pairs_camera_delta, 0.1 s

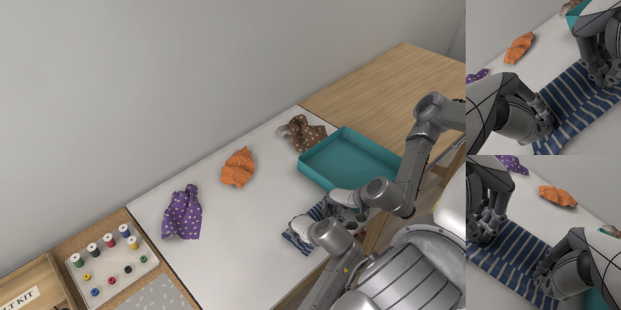R 326 211 1146, -3 74 67, -70 -50 51, 0, tips 18 48 133, 25 58 135, 7 53 134, -11 53 131. L 229 268 1094, 11 66 74, 53 59 -60, 0, tips 18 -48 134, 25 -58 135, 7 -54 134, -11 -53 131. Base. Camera 1783, -5 -71 -70

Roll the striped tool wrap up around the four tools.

R: position x=+4 y=+5 z=+0 rotation rx=-0.1 ry=+0.1 rz=+0.0 grip=+3 thumb thumb_x=-1 thumb_y=-6 thumb_z=+1 index index_x=+0 index_y=+1 index_z=+0 middle middle_x=+0 middle_y=+6 middle_z=+2 ring ring_x=+0 ring_y=+6 ring_z=+0 | L: position x=+4 y=+5 z=-1 rotation rx=-0.1 ry=+0.1 rz=-0.1 grip=+1 thumb thumb_x=-1 thumb_y=+5 thumb_z=+1 index index_x=+0 index_y=-1 index_z=+0 middle middle_x=+0 middle_y=-5 middle_z=+2 ring ring_x=+0 ring_y=-5 ring_z=+0 | base forward=+0 left=+0 turn_left=+0.0
